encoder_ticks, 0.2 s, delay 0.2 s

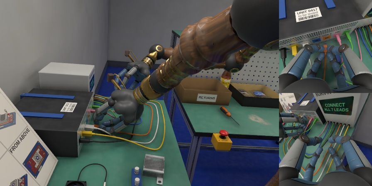R joints 98 43 -90 101 85 -57 110, 672 -433 59, 63 54 -56, -19 -59 -78, 36, tips 0 -28 179, 28 0 179, 0 27 179, -27 0 179. L joints 2 86 -123 89 -151 52 58, 759 -203 32, 66 -27 -70, 19 -84 51, 18, tips 0 19 179, 18 0 179, 0 -19 179, -19 0 179. Torso joints 341. Camera 745 492 454, -15 -91 -39, -99 13 8
3162,2541,1026,3195,3010,1395,3295,36,0,-28,179,28,0,179,0,27,179,-27,0,179,2066,3023,644,3058,324,2644,2705,18,0,19,179,18,0,179,0,-19,179,-19,0,179,341

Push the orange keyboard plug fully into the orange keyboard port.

3162,2541,1027,3195,3011,1395,3295,36,0,-28,179,28,0,179,0,28,179,-28,0,179,2065,3019,644,3052,320,2641,2705,18,0,19,179,19,0,178,1,-19,179,-19,0,179,340
